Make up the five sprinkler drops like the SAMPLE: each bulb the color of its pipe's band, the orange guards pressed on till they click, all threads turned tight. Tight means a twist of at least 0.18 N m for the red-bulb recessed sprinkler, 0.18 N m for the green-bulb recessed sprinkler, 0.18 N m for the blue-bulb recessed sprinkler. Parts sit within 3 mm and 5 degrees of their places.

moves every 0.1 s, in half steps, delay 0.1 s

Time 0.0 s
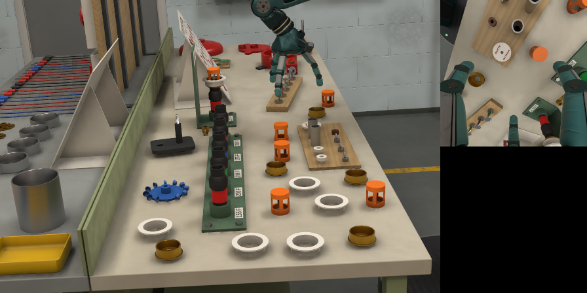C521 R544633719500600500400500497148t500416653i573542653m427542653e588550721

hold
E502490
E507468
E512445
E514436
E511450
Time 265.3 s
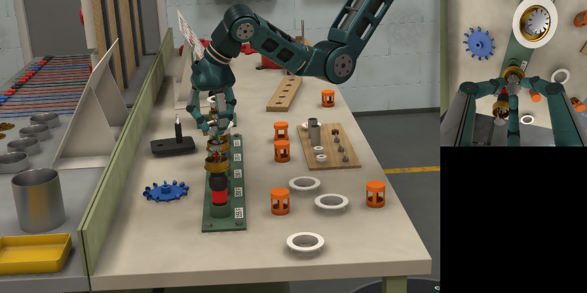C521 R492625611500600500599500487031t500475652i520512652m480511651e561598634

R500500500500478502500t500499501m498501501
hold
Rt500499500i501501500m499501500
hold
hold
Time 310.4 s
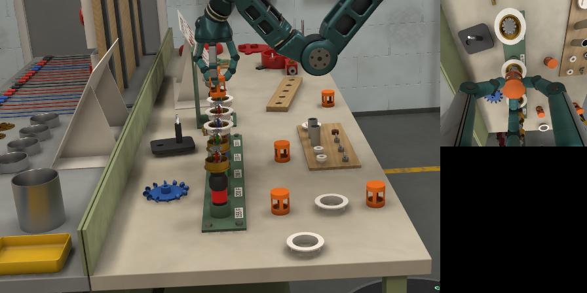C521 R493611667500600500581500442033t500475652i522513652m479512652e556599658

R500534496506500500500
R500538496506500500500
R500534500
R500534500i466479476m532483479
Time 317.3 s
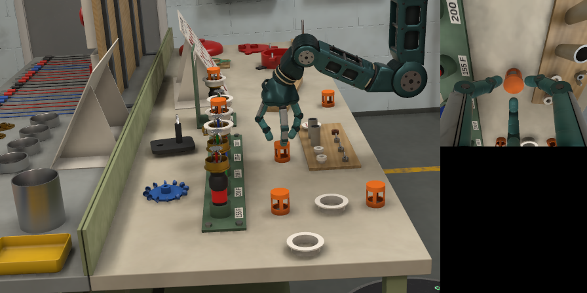C521 R532655662500600500590500456048t500467652i528516651m473516652e611617659

Rt500500501
hold
hold
Rt500505500i497498500m504498500
Rt500506499
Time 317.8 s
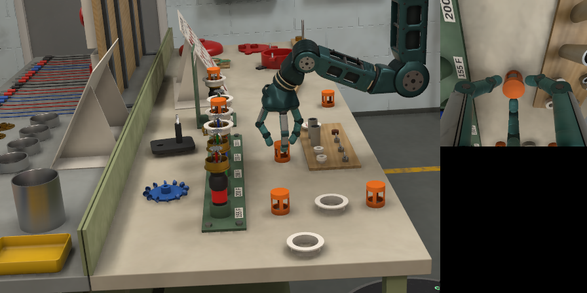C521 R533656662500600500590500456047t500468653i528516652m472516652e612617659

Rt500506499i496498500
Rt500505500i497498500m504498500
Rt500504500i497498500m504498500
Rt500499500i499500500m501500500
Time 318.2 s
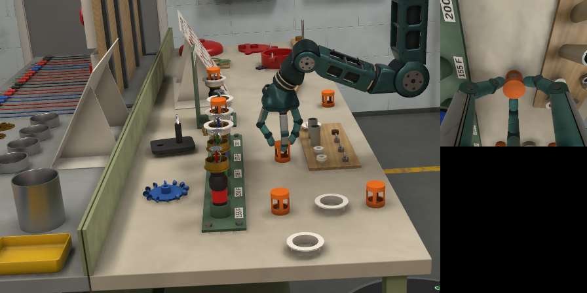C521 R533656662500600500590500456038t500474653i525514652m476514653e612617659

Rt500510496i487492495m514492494
Rt500521490i474485486m526485485
Rt500528485i466480478m534480477
Ri467481478
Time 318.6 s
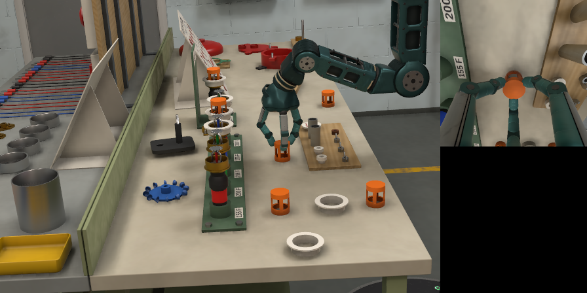C521 R533656662500600500590500456034t500476652i523513652m478513651e612617659

Rm532482479
R500496500
R500492500
R500486500
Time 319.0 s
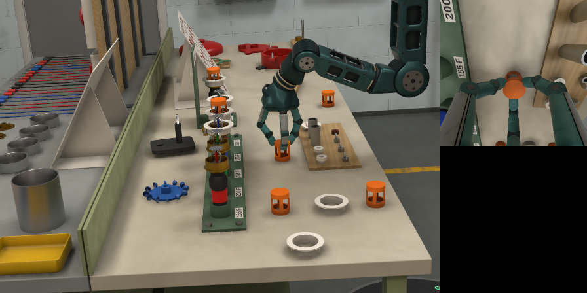C521 R533656662500600500590500456034t500476651i523513652m478513651e612617659

R498474500
R496458498
R490438494
R479418487
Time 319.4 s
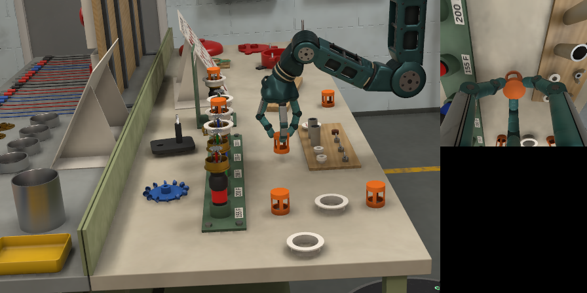C521 R532649661500600500590500456034t500476651i523513652m478513651e610617659

R465408480
R455410476500498498500
R447416470500496498500
R440420465
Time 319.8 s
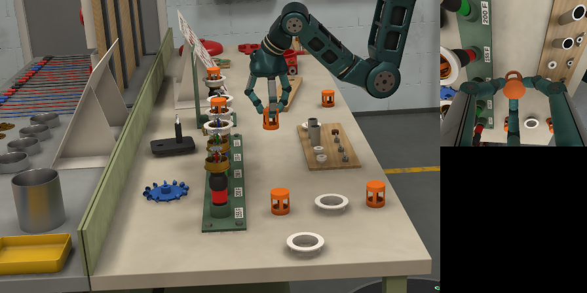C521 R523628656500600500591500458034t500476651i523513652m478513651e588614656

R434428463500496500500
R428434461
R424442457500496500500
R420450454
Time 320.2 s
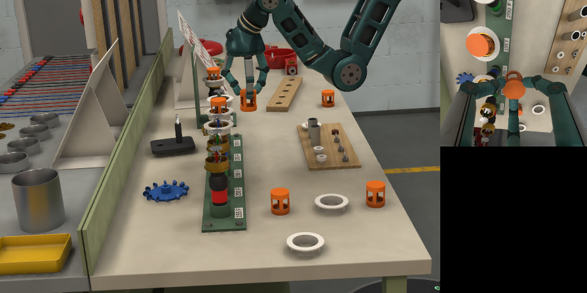C521 R510615649500600500591500459034t500476651i523513652m478513651e571608651

R424464457500496500500
R438482465
R455498474498498502500
R475510485498498502500
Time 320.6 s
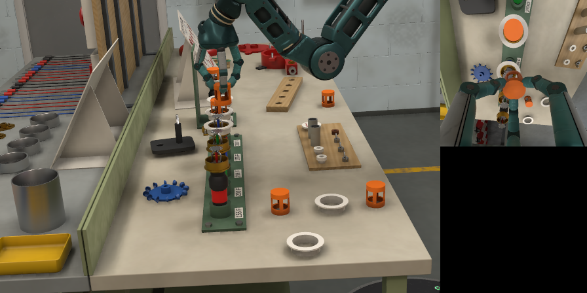C521 R494609640501600500592500462034t500476651i523513652m478513651e556598645

R490512494
R496510500
R500506500
hold
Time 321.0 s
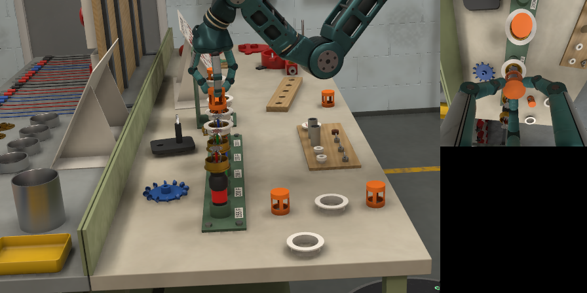C521 R493611639500600500593500462034t500476651i523513652m478513651e556598645

R500500500
Ri468480477
hold
hold
R498516500504500498500
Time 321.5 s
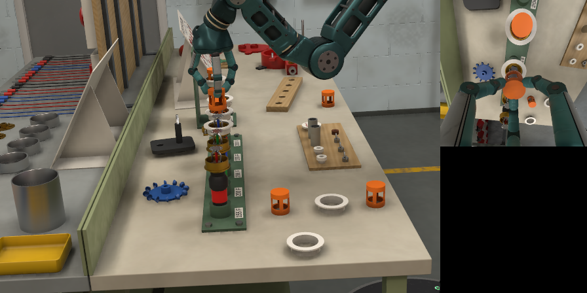C521 R493611639500600500593500462034t500476651i522513651m478513651e556598645

R498534500506500498500i468480478
R500540498504500498500
R500534500
R500530500
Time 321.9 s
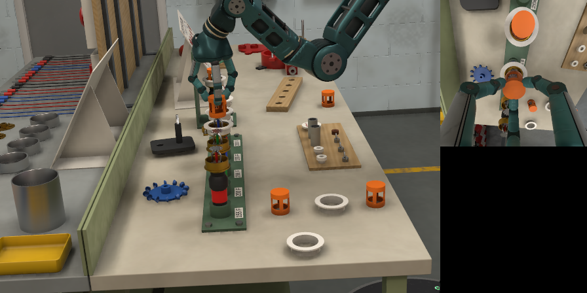C521 R493618639501600503593500462034t500476651i522513651m478513651e559600645

R500532500
R500532500
R500528500i468480478
R500518500i468480478
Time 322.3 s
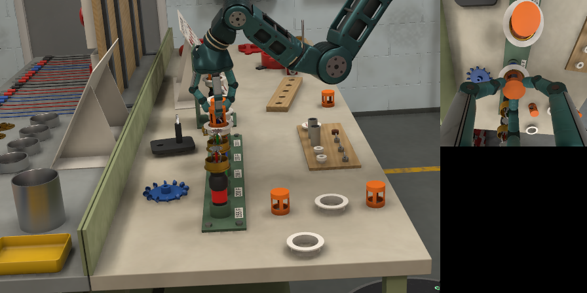C521 R492624639501600502593500462034t500476651i522513651m478513651e562602646

Ri468480478
Ri468480478
Ri468480478
R500502500i468480478m531482480
R500508500i468480478
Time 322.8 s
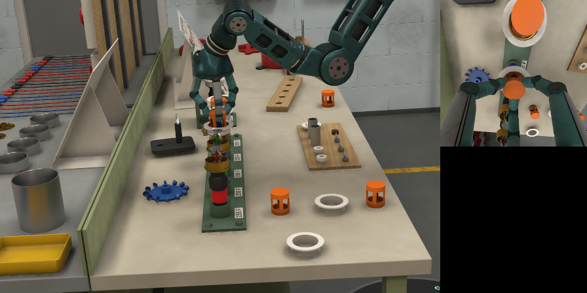C521 R492626639501600502593500462034t500476651i522513651m478513651e562603646

R500516500i468480478
R500522500i468480478
R500526500i468480478
R500528502i468480478
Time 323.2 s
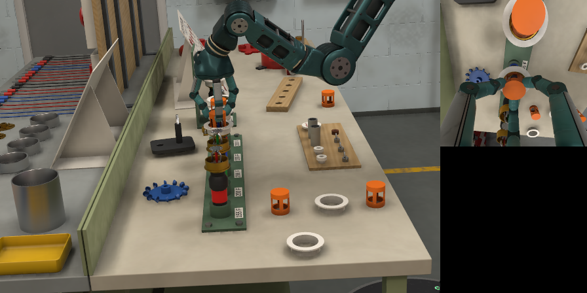C521 R492627639500600502593501462033t500476651i523513651m478512651e563603646

R500528502i468481479m532482479
hold
hold
R500518502
R500510502
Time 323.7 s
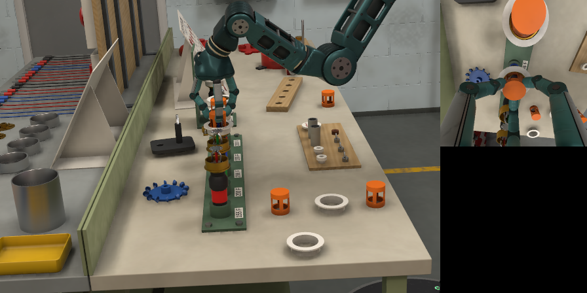C521 R493627639500600502593501462033t500476651i523513651m479512651e563603646

R500504502
R500498502
R500494502
R500490502
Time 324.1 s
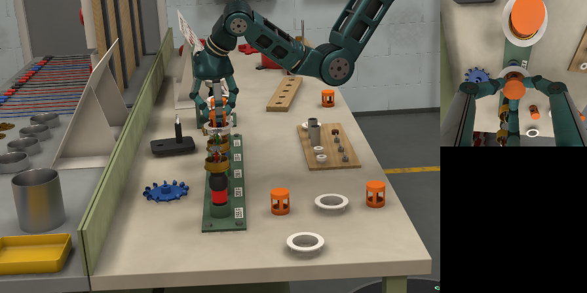C521 R492626639501600502593500462034t500476651i523513651m478512651e563603646

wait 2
Rt500520491i474485486m525485486
Rt500507497i491495496m509495496
Rt500499500i501500500m499500500
Rt500499500
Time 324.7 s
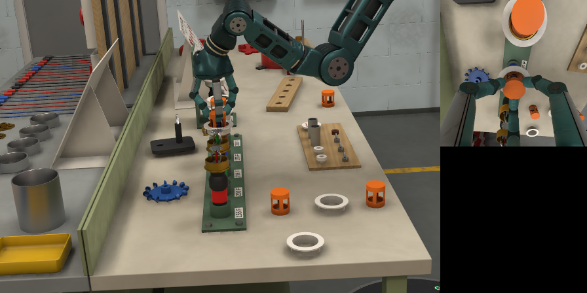C521 R492626639501600502593500462035t500475651i523513652m477513652e562602646

Rt500498500i501501500m499500500
Ri501501499m500500499
Rt500494500i505503500m496502500
Rt500488500i510506500m489506499
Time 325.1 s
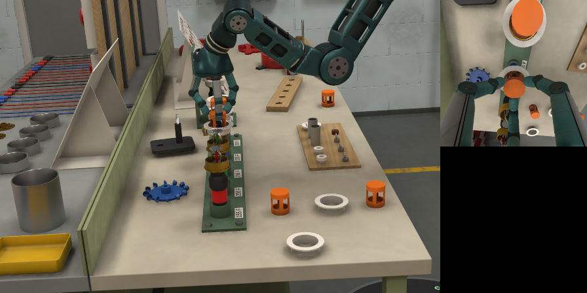C521 R492625639501600502593500462040t500473651i525515652m475514652e562602646

Rt500483501i514508501m484509500
Rt500481501i516509501m483510501
Rt500486501m488507501
Ri507504500
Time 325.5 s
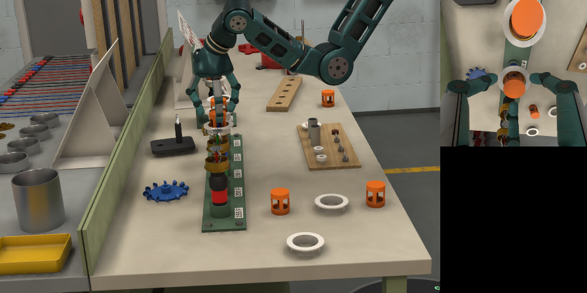C521 R492625639501600502593500462077t500453653i540523653m459524652e562602646

hold
hold
Rt500499500
R500494500
R500488500
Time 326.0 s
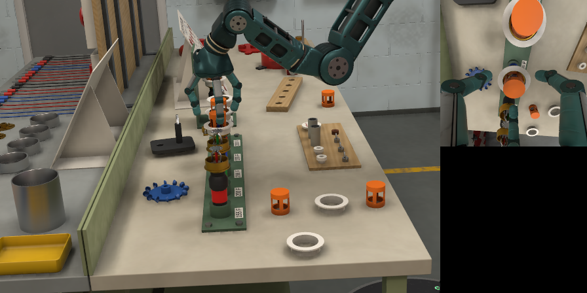C521 R492625639501600502593500462087t500448653i545526653m455526653e562602646

R500480500
R502478498
R510470490500498500500
R523466477500494500500
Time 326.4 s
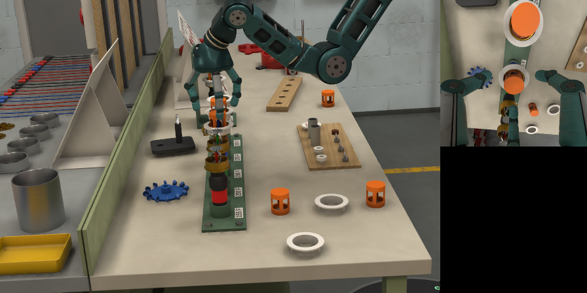C521 R493621639501600502593500462087t500448653i545526653m455526653e561601645

R544474454500486500500
R563490435500482498500
R572504423500478498500
R570514421498476498500
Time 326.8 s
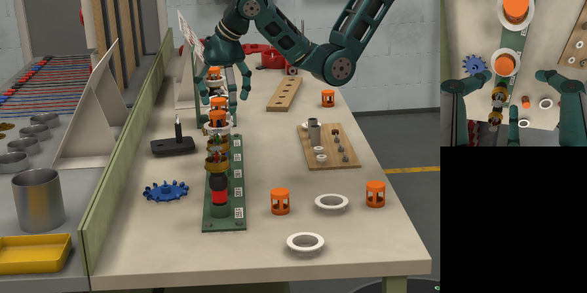C521 R503617628501600503596500472087t500448653i545526653m455526653e566603640

R566524421498476498500
R562528419498476500500
R556532414498476500500
R550536412498474498500
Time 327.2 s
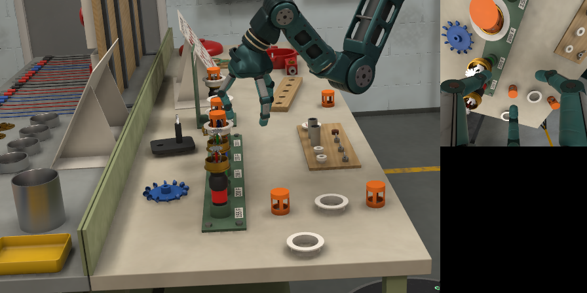C521 R517622611500600502599500490087t500448653i545526653m455526653e576607636

R542538412498474498500
R538540410498476500500
R532540407498476500500
R526540405498476500500
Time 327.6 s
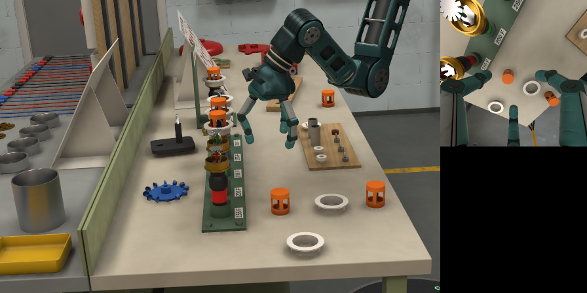C521 R526630592501600502600499508087t500448653i545526653m455526653e582608631

R522540403498476500500
R520540403496478500500
R516540403496480500500
R512540404498480502500
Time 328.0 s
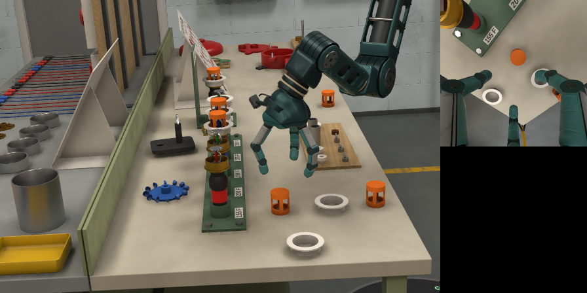C521 R530638574501600502597499523087t500448653i545526653m455526653e583606625

R510540404498480502500
R510538406498482500500
R508532420496486500500
R505526438496488502500
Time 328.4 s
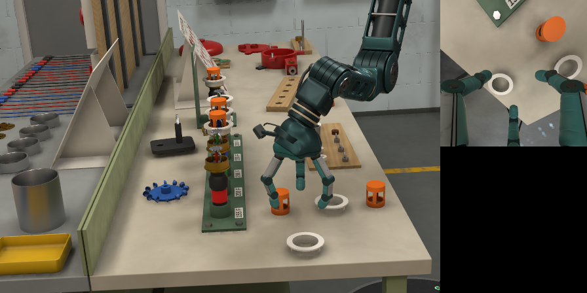C521 R533647551501600502592499538087t500448653i545526653m455526653e582598613

R502520460
R501512476498496500500
R498508490
R498504496
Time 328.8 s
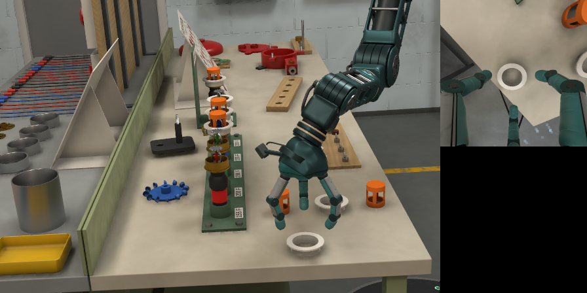C521 R534651543501600500590499543087t500448653i545526653m455526653e581595609

R498502498
hold
hold
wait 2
R500524502t500501500i499499500m501499500
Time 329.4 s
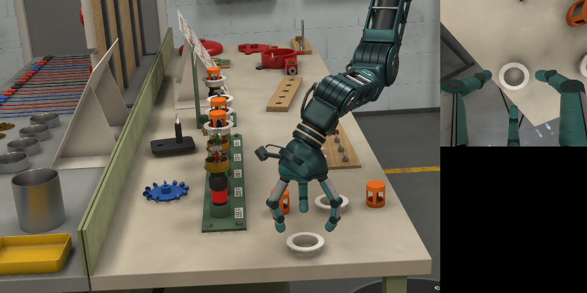C521 R534652543500600500590500543087t500448653i545526653m455526653e581595608

R500548502t500508499i489494499m511494499
R500558502t500502500i498499500m502499500
R500550500t500507499i492495499m508495499
R500530500t500499500i503502500m497501500
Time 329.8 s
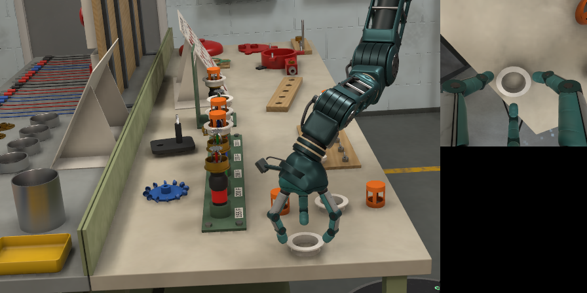C521 R534661543501600500590499543076t500452652i540523652m460523652e580594608

hold
hold
hold
Rt500503500i497498500m503498500
